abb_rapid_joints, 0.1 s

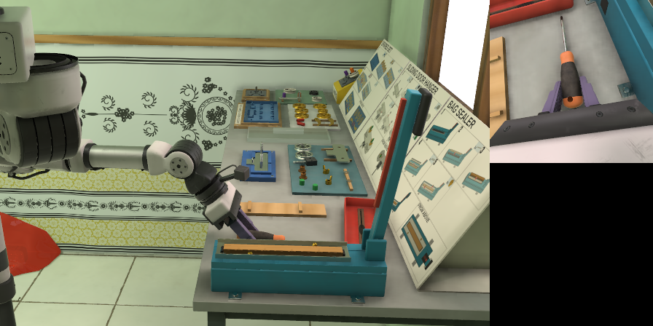R joints -110 68 108 135 122 53 -7, 627 132 836, 60 -24 -76, -36 -93 0, 33. Torso joints 665. Base. Camera 311 -921 1423, 25 90 -36, 96 -27 1
MoveAbsJ [-109.9,68.4,107.9,134.5,122.2,53.0,-7.5], vmax, fine, tool0;
g_MoveTo 33.0;
Set_torso [665.0];
Set_base [0.0,0.0,0.0];

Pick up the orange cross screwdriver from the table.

MoveAbsJ [-109.8,68.1,107.7,134.6,122.0,53.4,-7.4], vmax, fine, tool0;
g_MoveTo 23.6;
Set_torso [663.0];
